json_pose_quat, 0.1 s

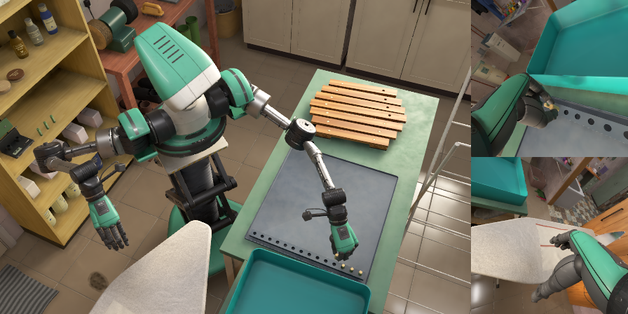R 346 -398 270, 0 0 -100, 100 0 0, 96, tips 15 -12 123, 21 106 124, 4 106 125, -12 107 122, -28 104 102. L 712 208 86, 0 -1 -100, -98 19 0, 1, tips 15 -34 124, 16 -57 126, 6 -44 71, -9 -40 63, -21 -39 57. Base. Camera 1164 -355 1449, -57 27 -77, 49 87 -6
{"right": {"position": [0.346, -0.398, 0.270], "rotation": [0.001, -0.707, -0.707, 0.000], "gripper": 0.096, "thumb": [0.015, -0.012, 0.123], "index": [0.021, 0.106, 0.124], "middle": [0.004, 0.106, 0.125], "ring": [-0.012, 0.107, 0.122], "little": [-0.028, 0.104, 0.102]}, "left": {"position": [0.712, 0.208, 0.086], "rotation": [0.002, 0.636, -0.772, 0.004], "gripper": 0.001, "thumb": [0.015, -0.034, 0.124], "index": [0.016, -0.057, 0.126], "middle": [0.006, -0.044, 0.071], "ring": [-0.009, -0.040, 0.063], "little": [-0.021, -0.039, 0.057]}, "base": [0.000, 0.000, 0.000]}

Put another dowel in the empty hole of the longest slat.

{"right": {"ring": [-0.013, 0.107, 0.122]}, "left": {"gripper": 0.000, "thumb": [0.015, -0.037, 0.123], "index": [0.016, -0.055, 0.125], "middle": [0.006, -0.044, 0.070], "ring": [-0.010, -0.040, 0.063]}, "base": [-0.001, 0.002, 0.002]}
